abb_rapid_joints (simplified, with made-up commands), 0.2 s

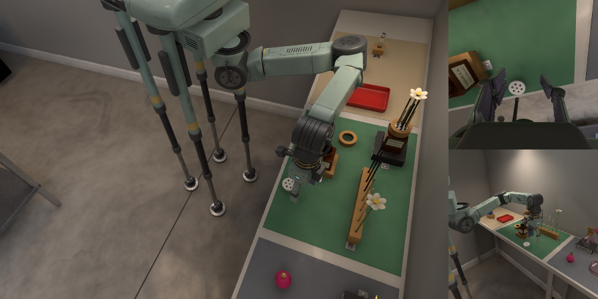R joints -35 100 78 113 76 97 95, 631 -171 64, 0 0 -100, 8 -100 0, 66. Torso joints 617. Base. Camera 830 -571 868, -47 36 -81, 73 68 -12
MoveAbsJ [-34.7,100.4,77.6,112.7,75.6,97.4,95.4], v10, fine, tool0;
g_MoveTo 65.9;
Set_torso [617.5];
Set_base [0.0,0.0,0.0];

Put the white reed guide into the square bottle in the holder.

MoveAbsJ [-35.2,100.4,77.3,113.8,75.2,97.4,94.7], v30, fine, tool0;
Set_base [-0.1,-0.1,0.0];
